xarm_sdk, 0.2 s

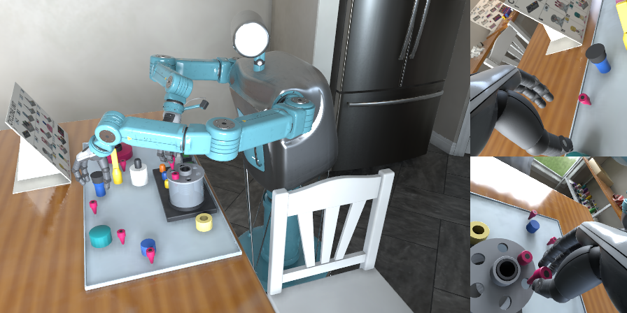R 487 130 182, 0 0 -100, 69 72 0, 16, tips 15 30 124, 22 61 125, 4 61 125. L 719 162 167, 0 1 -100, -70 72 1, 61, tips 15 -9 125, 22 -84 125, 4 -84 126. Base. Camera 728 1234 804, -33 -81 -49, -92 38 0
right.set_servo_cartesian([486.7, 129.7, 182.4, -180.0, 0.0, 136.2])
right.set_gripper_position(140)
right.move_thumb(15.0, 30.2, 124.0)
right.move_index(21.7, 60.9, 125.0)
right.move_middle(4.0, 61.1, 125.4)
left.set_servo_cartesian([719.1, 161.7, 166.9, 179.7, 0.1, -135.9])
left.set_gripper_position(536)
left.move_thumb(14.6, -8.7, 124.5)
left.move_index(21.7, -84.0, 125.3)
left.move_middle(3.7, -84.4, 125.7)
base.move(0.0, 0.0, 0.0)

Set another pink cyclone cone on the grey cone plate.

right.set_servo_cartesian([485.3, 128.7, 179.3, -181.5, 0.7, 135.7])
right.set_gripper_position(3)
right.move_thumb(16.0, 40.2, 120.9)
right.move_index(21.1, 54.5, 122.7)
right.move_middle(4.7, 56.8, 123.5)
left.set_servo_cartesian([719.1, 161.5, 166.9, 179.7, 0.1, -135.9])
left.set_gripper_position(539)
left.move_thumb(14.6, -8.5, 124.5)
left.move_index(21.6, -84.3, 125.3)
left.move_middle(3.7, -84.6, 125.7)
base.move(-0.1, 0.0, 0.0)
